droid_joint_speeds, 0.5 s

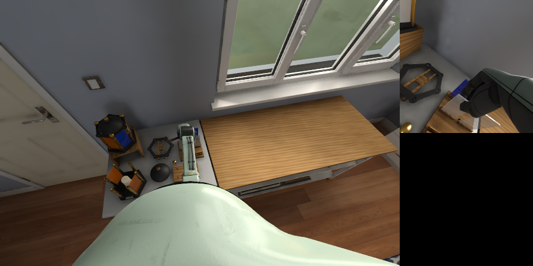R joints 4 16 76 5 -55 -8, 689 -6 892, -1 0 -100, 100 5 -1, 0, tips 19 46 149, 31 66 150, 8 65 151, -13 49 78. Torso joints 818. Base. Camera 101 -13 1787, 56 -10 -82, -18 -98 0

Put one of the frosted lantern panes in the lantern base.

[-0.01, -0.01, 0.11, -0.01, -0.10, 0.02, 1.00, 0.001, 0.004, -0.002, 0.000, -0.005, -0.003, -0.001, -0.003, -0.001, 0.000, 0.000, -0.008, 0.000, 0.000, 0.000, 0.000]
